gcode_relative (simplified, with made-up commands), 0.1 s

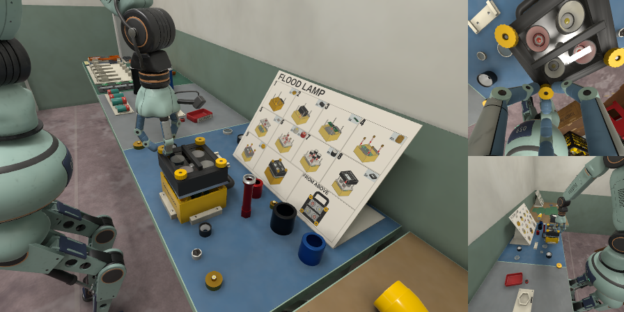R 269 -285 140, 0 0 -100, -87 -49 -1, 24, tips 0 -20 145, 18 9 145, -16 10 145. Base. Camera 124 -820 459, 46 71 -53, 85 -52 5

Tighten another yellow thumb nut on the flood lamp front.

G91 G1 X2.2 Y-0.4 Z9.5 A0.0 B0.0 C0.7 S24.1
